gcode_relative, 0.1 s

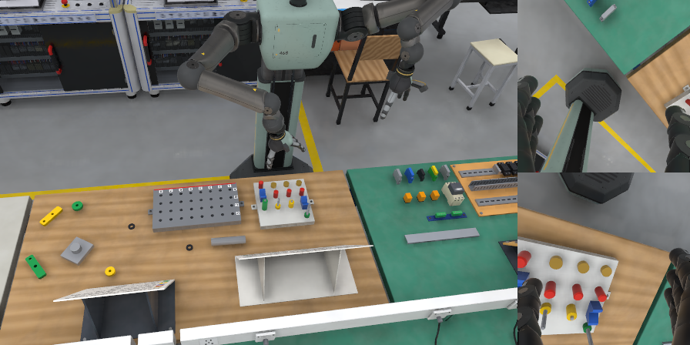R 463 -84 171, -14 28 -95, -38 87 32, 126, tips 0 -75 145, 23 74 147, 0 74 147, -23 74 147. L 405 329 355, 0 0 -100, 72 -69 0, 126, tips 0 76 145, 23 -74 147, 0 -74 147, -23 -74 147. Base. Camera 1535 -375 1379, -63 11 -77, 13 99 4

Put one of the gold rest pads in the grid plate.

T1 G91 G1 X4.4 Y2.5 Z0.0 A-2.2 B-1.4 C1.1 S126.1
